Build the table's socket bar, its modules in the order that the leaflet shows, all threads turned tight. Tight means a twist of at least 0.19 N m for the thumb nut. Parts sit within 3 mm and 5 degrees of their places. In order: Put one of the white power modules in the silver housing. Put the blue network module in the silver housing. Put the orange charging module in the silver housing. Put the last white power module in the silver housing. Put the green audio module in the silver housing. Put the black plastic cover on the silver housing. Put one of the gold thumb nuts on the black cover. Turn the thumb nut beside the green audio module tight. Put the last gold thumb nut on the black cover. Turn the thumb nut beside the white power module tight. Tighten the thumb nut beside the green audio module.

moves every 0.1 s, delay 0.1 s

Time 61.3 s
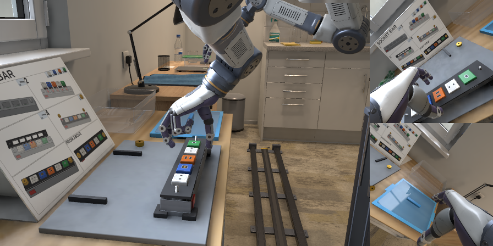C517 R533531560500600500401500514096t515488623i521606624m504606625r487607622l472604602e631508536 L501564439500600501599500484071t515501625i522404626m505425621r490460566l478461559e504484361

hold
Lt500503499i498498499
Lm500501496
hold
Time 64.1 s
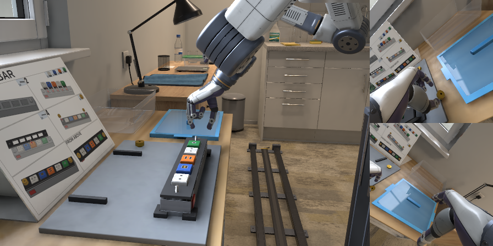C517 R533531560500600500401500514096t515488623i521606624m504606625r487607622l472604602e631508536 L511572501500600500599500485021t515479624i515429626m506457574r490460566l478461559e520508417

hold
L500508500e510507498
L500517501e518513498
L501524500e523516498
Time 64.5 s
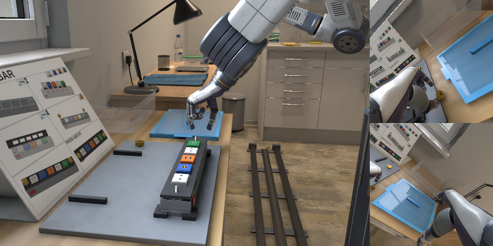C517 R533531560500600500401500514096t515488623i521606624m504606625r487607622l472604602e631508536 L511575501500600500599500485021t515479624i515429626m506457574r490460566l478461559e524511416

L500524501e521514499
L500521500e518511500
L500517500e514508500
L500509500e508504500
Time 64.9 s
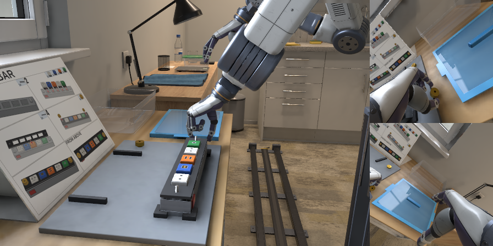C517 R533531560500600500401500514096t515488623i521606624m504606625r487607622l472604602e631508536 L511583501500600500599500485021t515479624i515429626m506457574r490460566l478461559e531515416

L500504500
hold
hold
Lt500494500i500505500
hold
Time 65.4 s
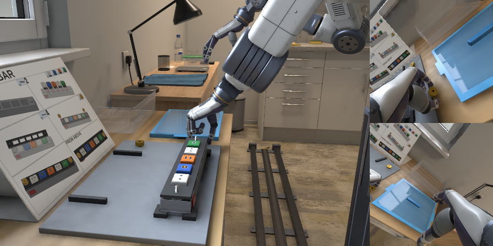C517 R533531560500600500401500514096t515488623i521606624m504606625r487607622l472604602e631508536 L511584501500600500599500485021t515479624i515429626m506457574r490460566l478461559e531515416

Lt500494500i500506500
Lt500495500i500506500
Lt500496500i500501500
Lt500497499i500505498m500500499r500500499
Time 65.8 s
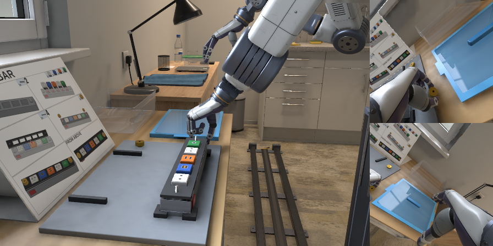C517 R533531560500600500401500514096t515488623i521606624m504606625r487607622l472604602e631508536 L511584501500600500599500485012t515473625i515433626m506457574r490460566l478461559e531515416

Lt500493498i501510497m500500497r500500498l501500498
Lt501488496i502514496r500500497
L500496500t501487496m500500497r500500497l501500497
L500489500m500500497r500500497
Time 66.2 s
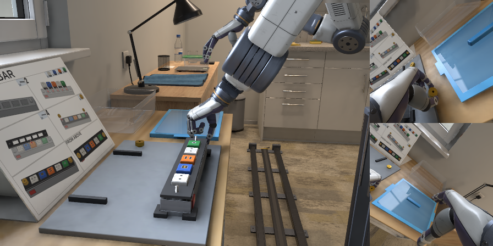C517 R533531560500600500401500514096t515488623i521606624m504606625r487607622l472604602e631508536 L511584501500600500599500485010t515472624i516436625m506457572r490460564l479461558e531515416

L499484499502503499500m500500497r500500497l501500498
L498482497505507498500m500500497r500500497l500500498
L496484494508511497500
L495486491510513496500m500500497r500500497l500500498
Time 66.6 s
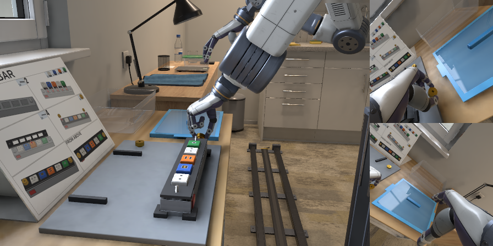C517 R533531560500600500401500514096t515488623i521606624m504606625r487607622l472604602e631508536 L511580501501600502598499482010t515471624i516436625m506457568r490460561l479461555e529515413

L494491489510514495500
L493494488511515495500m500500497r500499498l500499498
L493497488511515495500
L493499487511515495500e484488465
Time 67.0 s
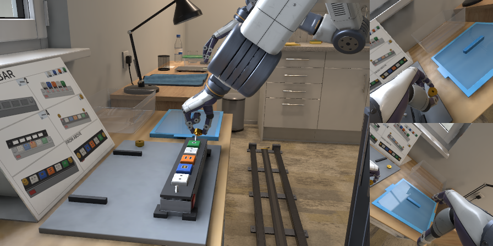C517 R533531560500600500401500514096t515488623i521606624m504606625r487607622l472604602e631508536 L509575498508599515593498464010t515471624i516436625m506456565r490460558l479460553e523514399

L493502487511514495500m500499498r500499499l500499499e485487468
L493506487511514495500
L494509489510513495500
L495513491509512495500m500499500r499499499l500499499
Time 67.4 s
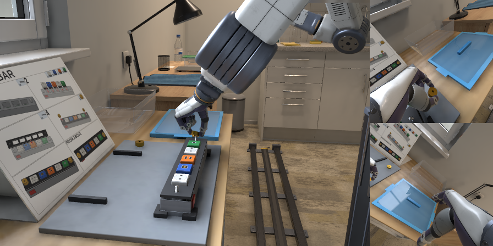C517 R533531560500600500401500514096t515488623i521606624m504606625r487607622l472604602e631508536 L507576494518595526585499447010t515471624i516436625m506456563r490459557l478459552e518509387

L496514495506508497500
L497514497503504498500
L500510500
hold
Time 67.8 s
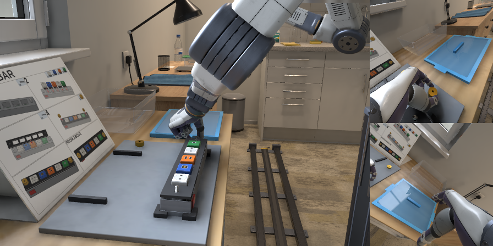C517 R533531560500600500401500514096t515488623i521606624m504606625r487607622l472604602e631508536 L506581491526591531578500437011t515471624i516436625m506455563r490458556l478458551e516507383

L501501500
hold
hold
Lt501491498i501509498r500499500
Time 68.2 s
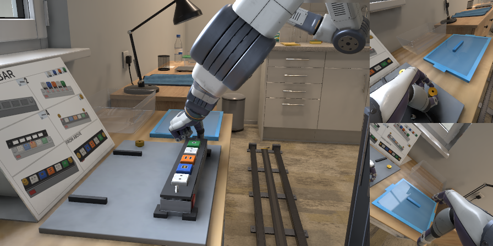C517 R533531560500600500401500514096t515488623i521606624m504606625r487607622l472604602e631508536 L506582491526591531578500437011t515471624i516436625m506455563r490458556l478458551e516508383

L500498500t500497499i500503499
L500494500t500501500i500499500r500501500
L500490500499499501500t500503500i500497500r500501500
L500488501495496504500t500505500i500495500
